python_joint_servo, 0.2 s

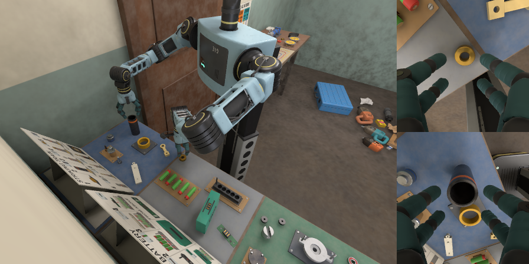R joints 29 50 -41 107 -124 96 44, 433 -261 1010, -1 0 -100, -100 8 1, 50, tips 19 -34 131, 19 32 131, -19 33 131, -19 -33 131. L joints 77 20 -121 115 -118 64 1, 281 38 938, 0 0 -100, -25 -97 0, 39, tips 19 28 131, 19 -27 131, -19 -27 131, -19 28 131. Torso joints 886. Base. Camera 537 637 1675, -36 -63 -69, -88 48 2
right.servo_j([0.513, 0.876, -0.724, 1.871, -2.162, 1.667, 0.765])
right.gripper.move(0.050)
right.move_thumb(0.019, -0.034, 0.131)
right.move_index(0.019, 0.032, 0.131)
right.move_middle(-0.019, 0.033, 0.131)
right.move_ring(-0.019, -0.033, 0.131)
left.servo_j([1.349, 0.343, -2.118, 2.009, -2.066, 1.123, 0.014])
left.gripper.move(0.039)
left.move_thumb(0.019, 0.028, 0.131)
left.move_index(0.019, -0.027, 0.131)
left.move_middle(-0.019, -0.027, 0.131)
left.move_ring(-0.019, 0.028, 0.131)
torso.move(0.886)
base.move(0.000, 0.000, 0.000)

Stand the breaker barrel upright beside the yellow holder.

right.servo_j([0.482, 0.860, -0.753, 1.824, -2.204, 1.599, 0.748])
right.move_thumb(0.019, -0.033, 0.131)
right.move_index(0.019, 0.033, 0.131)
right.move_middle(-0.019, 0.034, 0.131)
right.move_ring(-0.019, -0.034, 0.131)
left.gripper.move(0.040)
left.move_index(0.019, -0.028, 0.131)
left.move_middle(-0.019, -0.028, 0.131)
